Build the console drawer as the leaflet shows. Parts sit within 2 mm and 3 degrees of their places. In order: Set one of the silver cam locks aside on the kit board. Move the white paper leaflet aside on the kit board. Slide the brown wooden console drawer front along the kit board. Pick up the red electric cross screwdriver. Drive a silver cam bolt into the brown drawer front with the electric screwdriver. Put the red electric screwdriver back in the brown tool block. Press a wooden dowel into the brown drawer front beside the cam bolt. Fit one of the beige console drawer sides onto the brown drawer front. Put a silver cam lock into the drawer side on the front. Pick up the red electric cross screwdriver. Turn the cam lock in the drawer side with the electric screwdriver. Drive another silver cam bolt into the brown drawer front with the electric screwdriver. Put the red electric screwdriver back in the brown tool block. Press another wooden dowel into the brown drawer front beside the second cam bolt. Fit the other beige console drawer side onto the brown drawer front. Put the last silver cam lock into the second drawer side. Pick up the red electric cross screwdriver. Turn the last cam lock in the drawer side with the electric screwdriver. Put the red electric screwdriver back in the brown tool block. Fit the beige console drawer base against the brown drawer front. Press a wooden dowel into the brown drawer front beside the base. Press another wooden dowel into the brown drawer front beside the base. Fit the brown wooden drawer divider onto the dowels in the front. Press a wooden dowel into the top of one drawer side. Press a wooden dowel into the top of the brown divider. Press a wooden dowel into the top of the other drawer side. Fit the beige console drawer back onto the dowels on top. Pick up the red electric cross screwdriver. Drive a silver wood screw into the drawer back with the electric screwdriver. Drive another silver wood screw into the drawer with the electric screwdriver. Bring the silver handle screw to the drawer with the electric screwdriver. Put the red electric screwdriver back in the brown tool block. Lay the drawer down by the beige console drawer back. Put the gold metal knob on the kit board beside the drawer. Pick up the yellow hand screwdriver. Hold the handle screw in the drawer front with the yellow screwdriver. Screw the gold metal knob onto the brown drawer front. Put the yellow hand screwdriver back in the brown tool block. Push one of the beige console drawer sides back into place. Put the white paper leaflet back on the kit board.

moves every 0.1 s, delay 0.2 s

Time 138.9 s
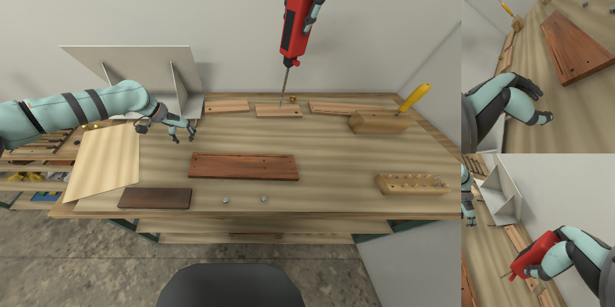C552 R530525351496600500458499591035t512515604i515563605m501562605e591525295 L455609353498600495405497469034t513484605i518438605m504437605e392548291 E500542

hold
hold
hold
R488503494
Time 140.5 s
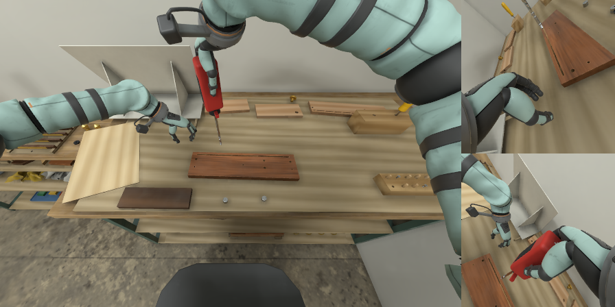C552 R481550333496600500464499593035t511515604i515563605m501563605e563526304 L456609353498600495405497469034t513484605i518438605m504437605e393548292 E500542

R471519487500501501500
R484519492500501501500
R496517497
R501509499
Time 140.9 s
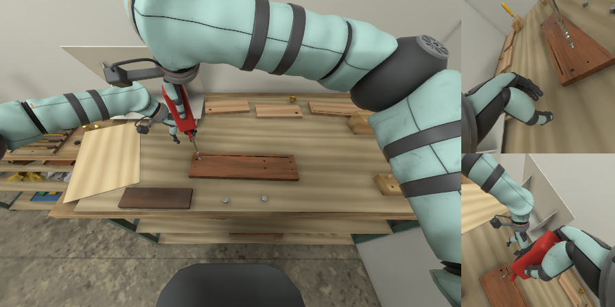C552 R468560328496600500466499594035t511515604i515563605m501563605e552530306 L456609353498600495405497469034t513484605i518438605m504437605e393548292 E500542

R502501498
hold
hold
hold
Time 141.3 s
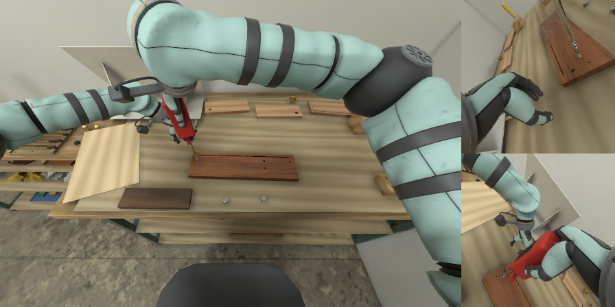C552 R467563328495600500466499594035t511515604i515563605m501563605e552532306 L456609353498600495405497469034t513484605i518438605m504437605e393548292 E500542

hold
R503498500t504545479
R503497500
R502497500
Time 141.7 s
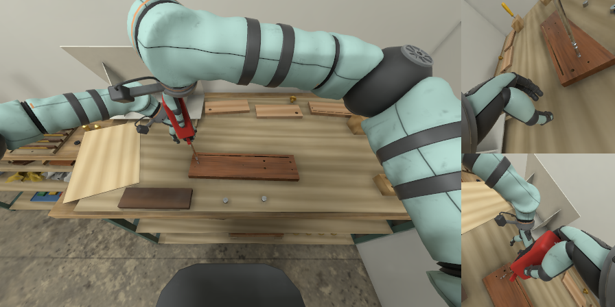C552 R468563328495600500466499594035t510515604i515563605m501563605e552532306 L456609353498600495405497469034t513484605i518438605m504437605e393548292 E500542

R502497499
hold
hold
R501498497500500502500
R500499496499500504500
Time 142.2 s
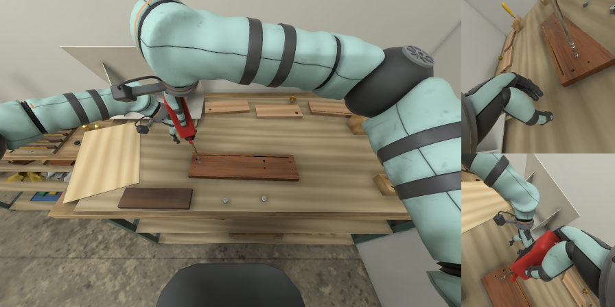C552 R468563328495600500466499594035t509515604i515563605m501563605e552532306 L456609353498600495405497469034t513484605i518438605m504437605e393548292 E500542

R500500495499500504500
R500500495499500504500
R500499497499500503500
hold
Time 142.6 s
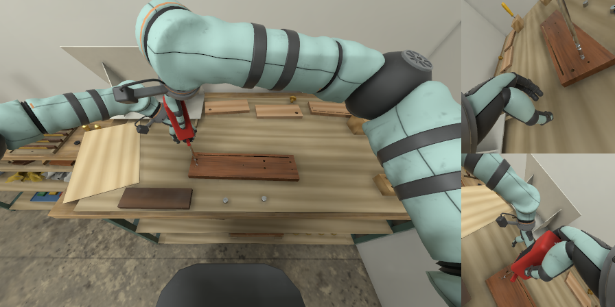C552 R467564327490600499466498594035t509515604i515563605m501563605e554533307 L456609353498600495405497469034t513484605i518438605m504437605e393548292 E500542

hold
hold
hold
R501498498
R501499498
